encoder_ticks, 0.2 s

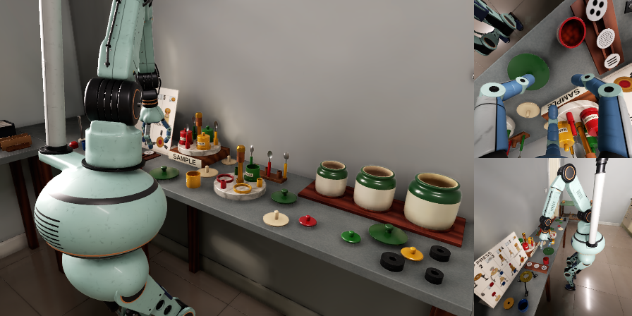R joints -37 23 127 -19 19 30, 310 242 888, 9 3 -100, 90 42 10, 67, tips 0 -42 146, 36 21 147, -36 21 147. Torso joints 286. Base. Camera -556 -777 1322, 76 54 -36, 58 -81 2
1622,2315,3497,1830,2266,2388,67,0,-42,146,36,21,147,-36,21,147,286,0,0,2048

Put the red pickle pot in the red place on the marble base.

1554,2352,3492,1826,2223,2316,68,0,-42,146,36,22,147,-36,21,147,286,0,0,2048
